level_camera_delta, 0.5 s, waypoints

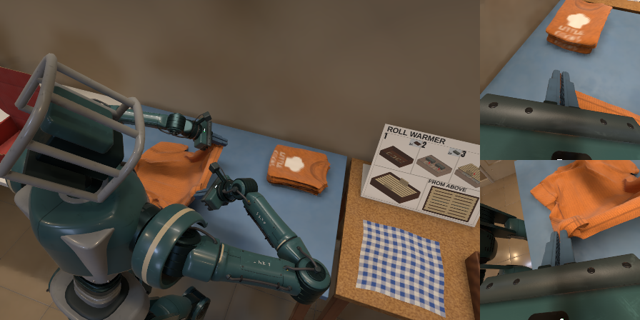R -103 852 637, -70 63 34, 44 0 90, 3. L -28 852 894, 81 56 18, 3 27 -96, 3. Base. Camera 1808, 3 73 68, 100 -4 0

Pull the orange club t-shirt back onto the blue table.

R593591469492517489499 L595590469503500508497 B500500500
